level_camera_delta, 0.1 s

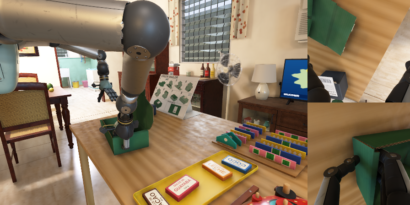R -148 369 705, -19 90 39, -41 -43 80, 4, tips 0 -6 143, 23 16 146, 0 16 146, -23 15 146. L -325 283 1154, 7 98 -20, -73 19 66, 126, tips 0 102 125, 23 -102 129, 0 -102 129, -23 -103 129. Base. Camera 411, -1 25 97, 100 4 0

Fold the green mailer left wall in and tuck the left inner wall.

R500502499500500500496t500513494i500485493m500487495r500490496 L493513528520521508500t500500500i500500500m500500500r500500500 B500500500
